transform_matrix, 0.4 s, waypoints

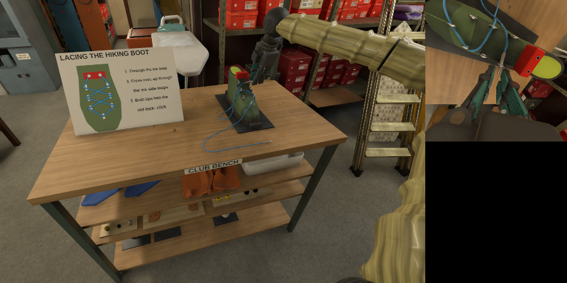R 830 -500 145, 34 -3 -94, 94 2 34, 15. Camera 130 -31 471, 72 -28 -63, -36 -93 0
matrix: -0.011 0.941 0.339 0.830 0.999 0.024 -0.035 -0.500 -0.041 0.338 -0.940 0.145; gripper: 0.015

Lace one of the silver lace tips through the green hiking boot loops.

matrix: -0.011 0.941 0.340 0.830 0.999 0.024 -0.035 -0.500 -0.041 0.339 -0.940 0.145; gripper: 0.000
